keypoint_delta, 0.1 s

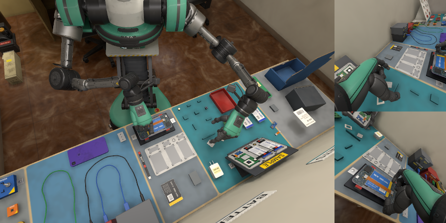R -49 706 313, 0 100 0, 44 0 -90, 31, tips 15 15 108, 16 79 109, 7 44 74, -10 40 66, -22 39 59. L 232 663 272, -44 89 8, 23 2 97, 52, tips 15 -1 124, 15 -92 125, 6 -44 74, -10 -40 66, -21 -39 59. Base. Camera 754, 5 88 48, 100 -6 0

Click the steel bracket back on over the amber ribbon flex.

R454504483501501497497501505t500500500i500500500m500500500r499500499l500500500 L499500500t500500500i500499500m500500500r500500499l500500500 B500500500
